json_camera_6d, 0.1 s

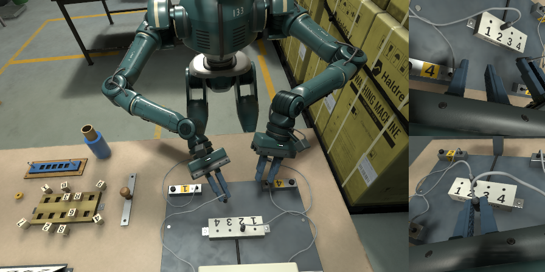R 53 164 656, 44 89 -13, -88 40 -24, 11. L 168 114 663, -20 93 31, -96 -12 -25, 27. Base. Camera 1493, -9 -65 -76
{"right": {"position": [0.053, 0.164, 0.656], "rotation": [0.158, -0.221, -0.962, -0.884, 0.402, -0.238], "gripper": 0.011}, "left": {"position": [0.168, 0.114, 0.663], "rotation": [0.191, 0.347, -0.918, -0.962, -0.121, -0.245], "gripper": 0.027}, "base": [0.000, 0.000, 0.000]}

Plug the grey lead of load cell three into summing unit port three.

{"right": {"position": [0.060, 0.166, 0.660], "rotation": [0.158, -0.221, -0.962, -0.884, 0.403, -0.238], "gripper": 0.000}, "left": {"position": [0.177, 0.094, 0.666], "rotation": [0.291, 0.450, -0.844, -0.940, -0.031, -0.341], "gripper": 0.027}, "base": [0.000, 0.000, 0.000]}
